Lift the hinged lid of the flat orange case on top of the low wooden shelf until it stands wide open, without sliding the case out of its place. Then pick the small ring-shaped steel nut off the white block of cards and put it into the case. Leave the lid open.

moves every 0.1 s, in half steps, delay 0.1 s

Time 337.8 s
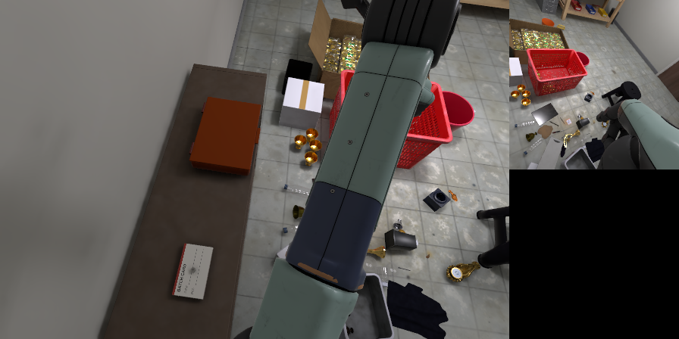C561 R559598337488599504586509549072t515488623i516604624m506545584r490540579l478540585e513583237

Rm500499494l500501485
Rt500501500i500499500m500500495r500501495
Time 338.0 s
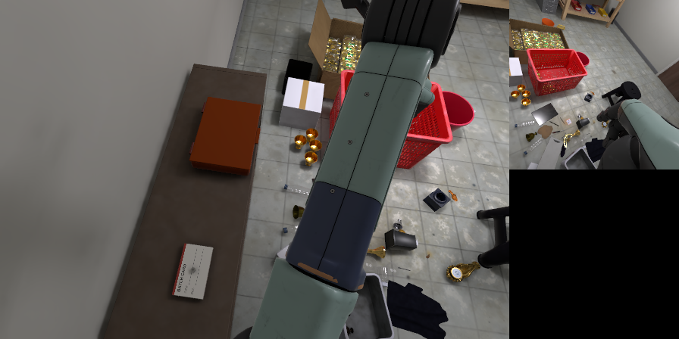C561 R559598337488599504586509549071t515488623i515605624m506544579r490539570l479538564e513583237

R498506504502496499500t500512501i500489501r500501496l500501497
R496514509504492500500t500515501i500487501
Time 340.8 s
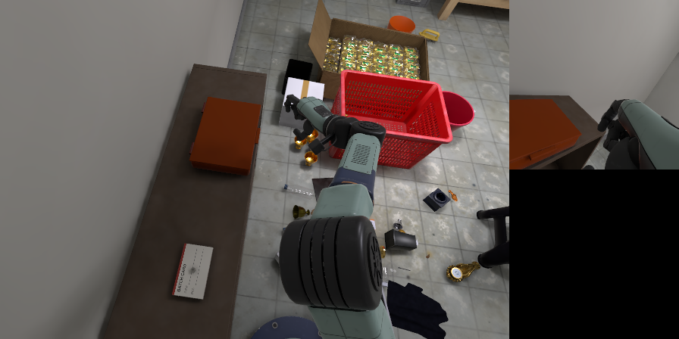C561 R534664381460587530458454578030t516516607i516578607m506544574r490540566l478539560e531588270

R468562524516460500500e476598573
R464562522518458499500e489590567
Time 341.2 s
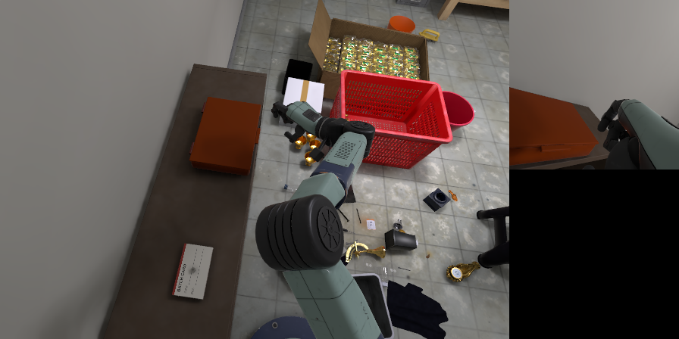C561 R528675385453584528439447559030t516516607i516578607m506544574r490540566l478539560e525605283

R461556512516462500500
R462550511513466499500
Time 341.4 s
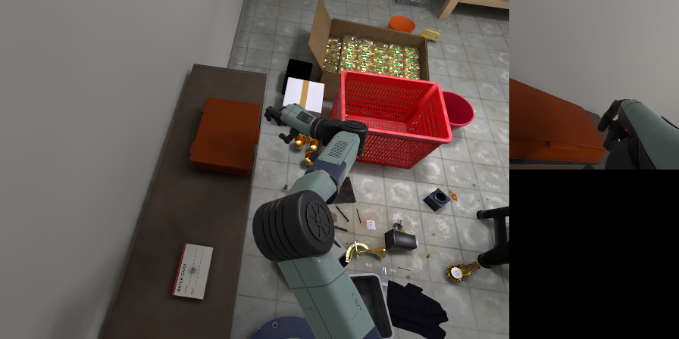C561 R524680386450582526432444548030t516516607i516578607m506544574r490540566l478539560e525614288

R472538508510474501500
R480526505507482500500
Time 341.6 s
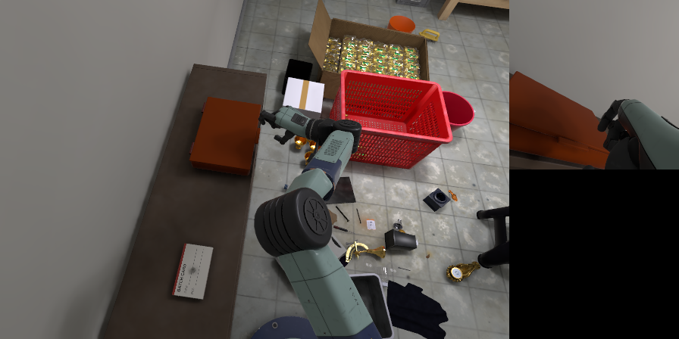C561 R521685387448582524428442538030t516516607i516578607m506544574r490540566l478539560e525619292

R489514502
R494504501503496501500
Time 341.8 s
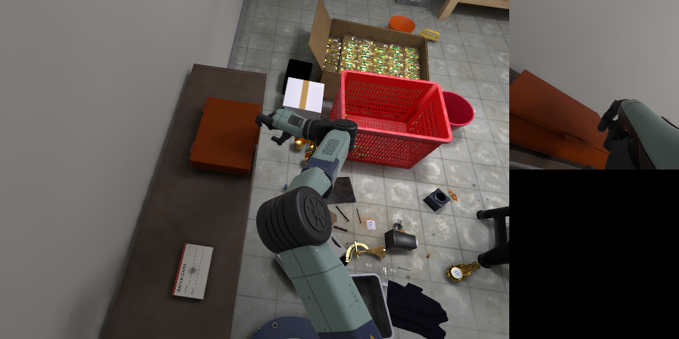C561 R519687388446581523426442533030t516516607i516578607m506544574r490540566l478539560e527623294

hold
R500500500
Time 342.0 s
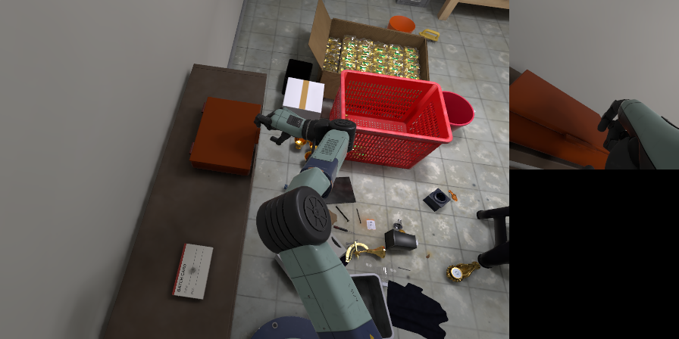C561 R519687388446581523426441532030t516516607i516578607m506544574r490540566l478539560e527623294

hold
hold
R490506503
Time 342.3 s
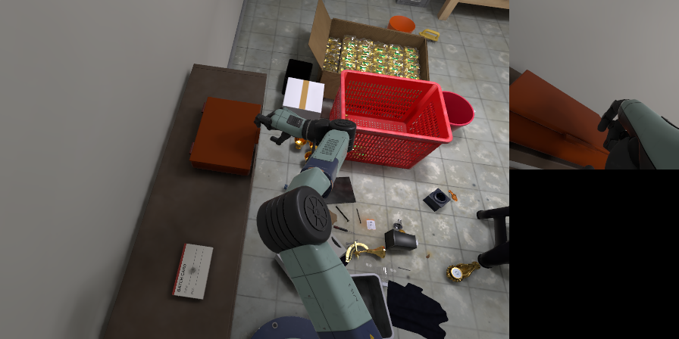C561 R519687388446581523426441532030t516516607i516578607m506544574r490540566l478539560e527623295

R476516507
R461524509
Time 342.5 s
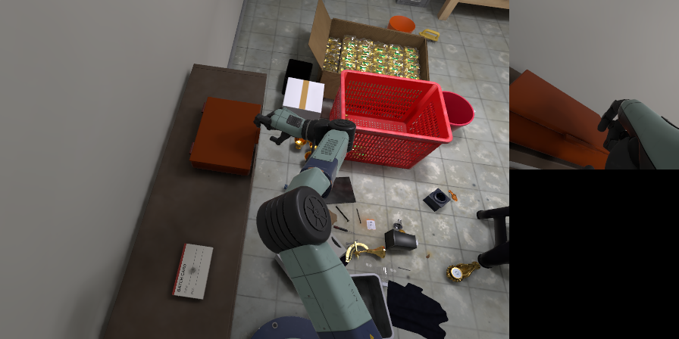C561 R518688388446581523426441532030t516516607i516578607m506544574r490540566l478539560e527623295

R456526508
R457518507
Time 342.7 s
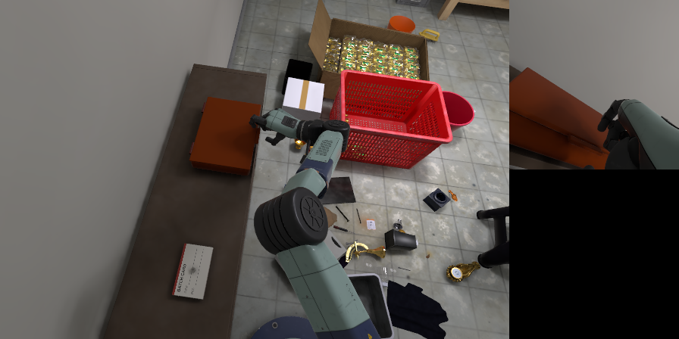C561 R514690389446581523426441532030t516516607i516578607m506544574r490540566l478539560e526625295

R465510504
R476498503
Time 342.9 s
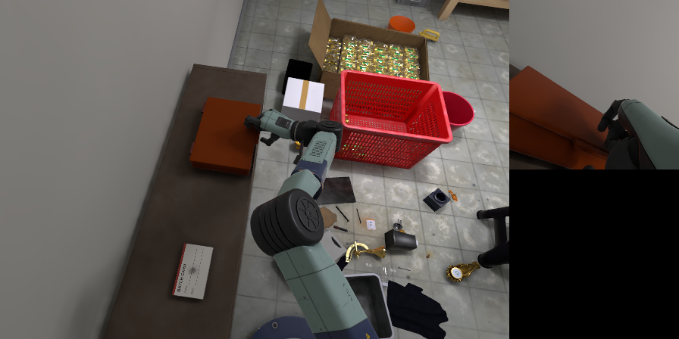C561 R511692389446581523426441532030t516516607i516578607m506544574r490540566l478539560e524626294

R488490503
R496480500
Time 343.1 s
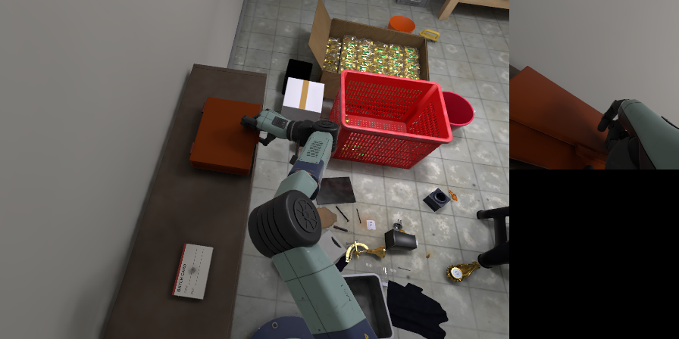C561 R509692389446581523426441532030t516516607i516578607m506544574r490540566l478539560e523627294

R498472501
R494464501
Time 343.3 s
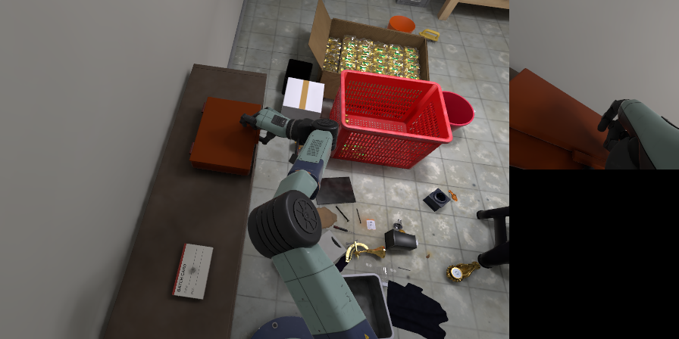C561 R508690390446581523426441532030t516515607i516578607m506544574r490540566l478539560e523626293

R488454503
R480442502
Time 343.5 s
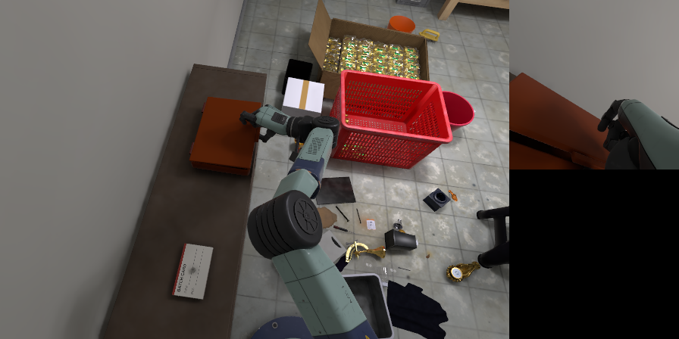C561 R508686390446581523426441532030t516515607i516578607m506544574r490540566l478539560e523624293

R476428503
R470414504
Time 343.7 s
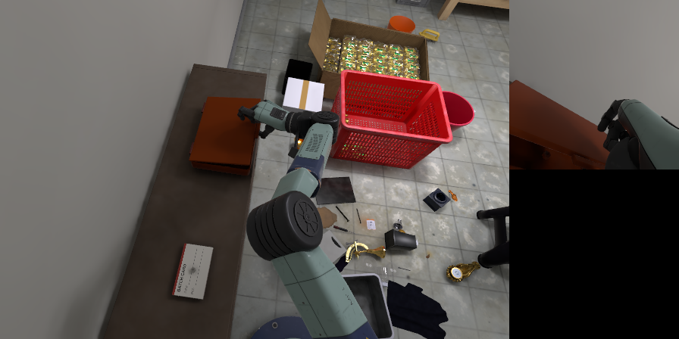C561 R506681390446581523426441532030t516515607i516578607m506544574r490540566l478539560e522622291

R464404506501500502500
R455400506
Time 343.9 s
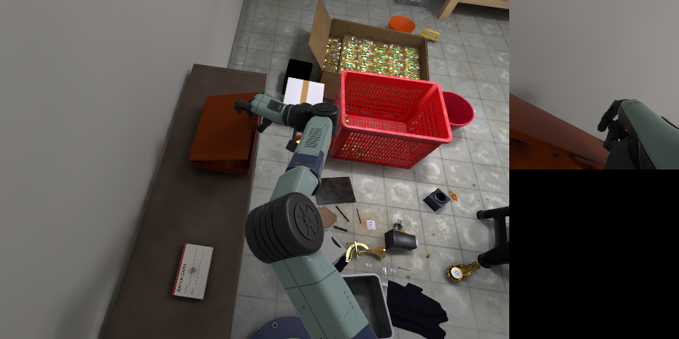C561 R503673390446581523426441532030t516515607i516578607m506544574r490540566l478539560e522619289

R443404506
R433408510501500502500
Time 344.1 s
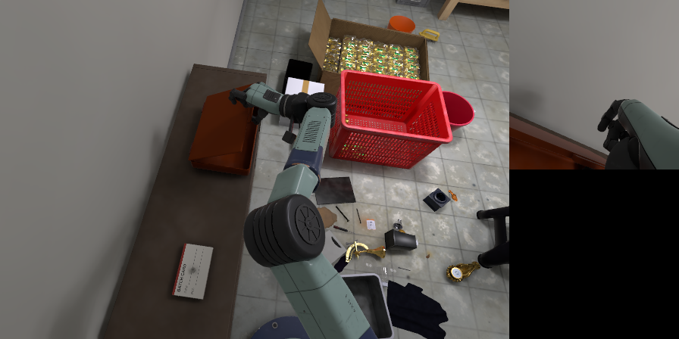C561 R499664391445580524426440532030t516515607i516578607m506544574r490540566l478539560e521615287

R425416510500500504500
R414428512
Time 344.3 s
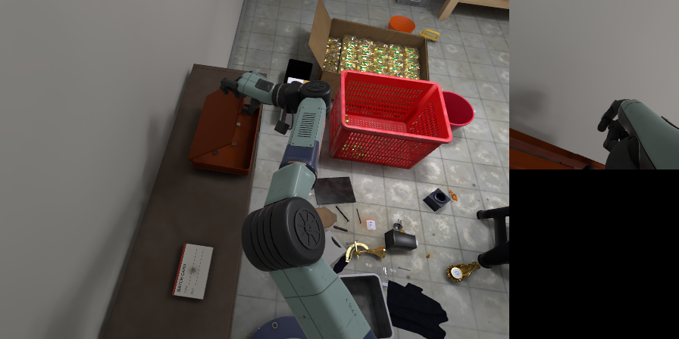C561 R493656392445580524427440532030t516515607i516578607m506544574r490540566l478539560e520613285

R407438512502500503500e489490486
R402448512
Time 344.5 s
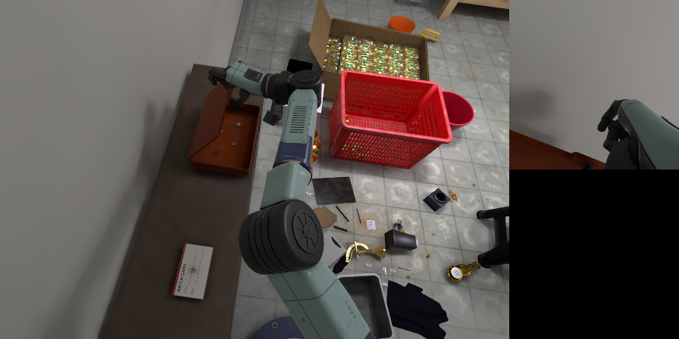C561 R485650393444579523427439532030t516515607i516578607m506544574r490540566l478539560e519611283

R399458514502500503500
R405472513
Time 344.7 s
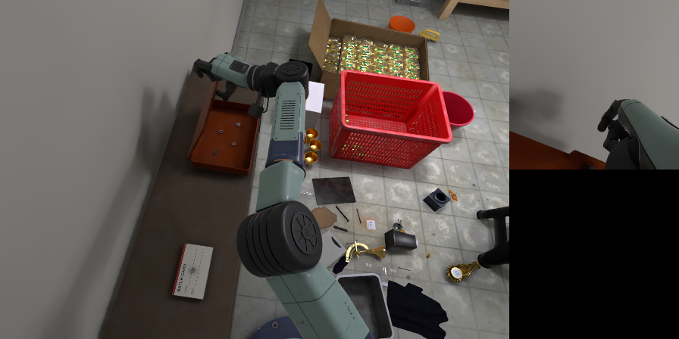C561 R476645394443579524427439531030t516515607i516578607m506544574r490540566l478539560e518611282

R418484512
R435492509501502502500
